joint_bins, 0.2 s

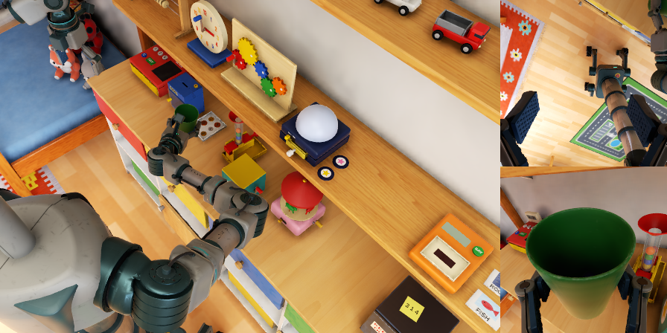R joints 60 12 -91 89 -14 -69 -78, 615 58 296, 95 14 -30, 9 -98 -18, 65. L joints 108 49 -83 94 104 -109 49, 479 268 561, 0 0 -100, 0 -100 0, 96. Torso joints 501. Base. Camera -153 -457 1365, 53 20 -82, 39 -92 2

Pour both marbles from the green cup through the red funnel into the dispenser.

128 128 128 128 128 128 128 147 128 128 128 128 128 128 128 255 128 128 128 128
